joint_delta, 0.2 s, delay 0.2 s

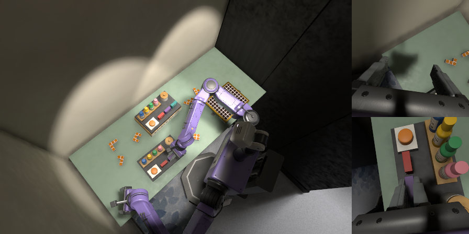R joints 99 17 81 117 59 65 19, 367 127 74, 17 47 -87, 94 -35 0, 17. L joints 154 92 54 117 35 121 10, 459 471 244, 43 25 -87, 50 -87 0, 94. Torso joints 705. Base. Camera 264 386 1444, 14 -34 -93, -87 -48 5

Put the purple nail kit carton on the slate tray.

R487496485497481488511498 L500500500500500500500501 B500500500
